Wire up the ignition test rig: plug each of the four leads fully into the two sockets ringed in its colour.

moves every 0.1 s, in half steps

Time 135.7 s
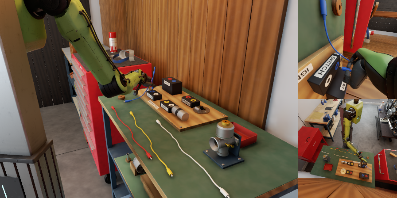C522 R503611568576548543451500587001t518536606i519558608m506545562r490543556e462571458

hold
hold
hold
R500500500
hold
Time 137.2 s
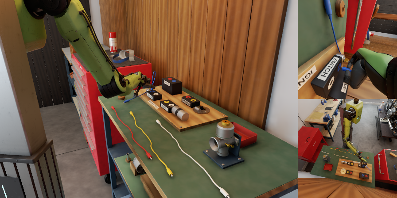C522 R502613569576547545449500586001t518536606i518557608m506545562r490543556e461571458

R500506500
R500508497
R500510497
R500510497500500500500t501505498
Rt502506498i502493496
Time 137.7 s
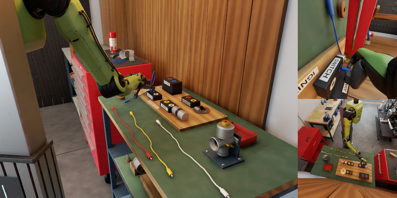C522 R501614568576546546449499586001t517536606i518557608m506545562r490543556e461571458

R502506499t502508497i502492495
Rt502509496i502491494
Rt502510495i501490493
Rt503511495i502489493
Rt503514493i503487491m500500501
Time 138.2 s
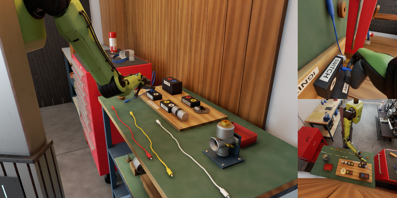C522 R501614569576546546449499586000t518536606i520558608m506545562r490543556e461571458

R502506499t504521487i504480485
R503510497t504523485i503478483
R503512497
R503516497
R502518496t505523485
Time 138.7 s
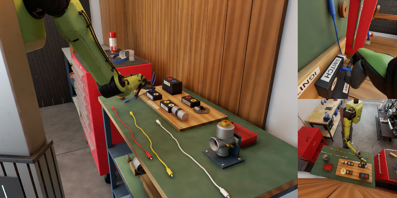C522 R502615568576546546449499586000t516537606i518558608m506545563r490543556e461571458

R502522496
R503526495
R505528496
R505532496
R503534495
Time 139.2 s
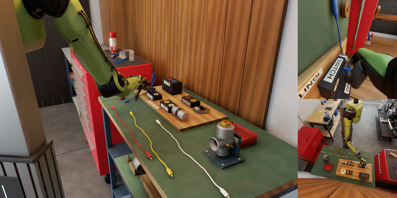C522 R502617568576545547448498586000t515537605i518558608m506545563r490543556e460571459

R503532495
R502530493
hold
R504530492
R502524493
R500518497t505517489i504482488
